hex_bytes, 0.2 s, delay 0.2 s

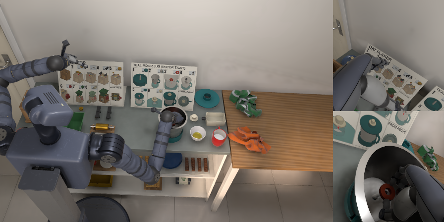R 104 1364 991, 0 100 0, 54 1 84, 20, tips 17 22 106, 17 71 108, 6 45 64, -10 42 57, -22 42 52. L -411 1010 1128, 61 66 44, 69 -17 -70, 96, tips 15 12 123, 21 -106 124, 4 -106 125, -13 -107 122, -28 -104 102. Base. Camera 1460, 4 78 63, 100 -5 0

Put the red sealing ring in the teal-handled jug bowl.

80280584C800800800F228017F380F7F780C807800800800800800800800800800800800800800800800000800800800800800800800800800800800800800800800800800800
